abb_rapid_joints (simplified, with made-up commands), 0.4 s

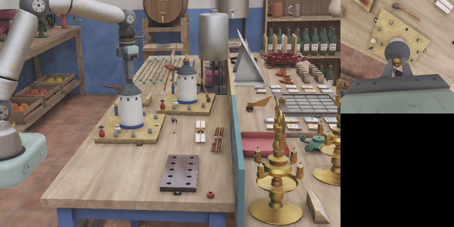R joints -47 23 -8 85 3 72 4, 443 358 239, 0 0 -100, 57 -82 0, 25. Torso joints 452. Base. Camera 795 -1416 647, -10 95 -31, 99 10 -3
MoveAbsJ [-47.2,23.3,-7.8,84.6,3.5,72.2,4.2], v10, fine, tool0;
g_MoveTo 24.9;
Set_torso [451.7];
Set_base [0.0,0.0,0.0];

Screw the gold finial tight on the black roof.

MoveAbsJ [-52.9,23.7,-16.0,84.7,7.3,72.7,52.0], v100, fine, tool0;
g_MoveTo 0.1;
Set_base [-0.1,0.0,0.0];
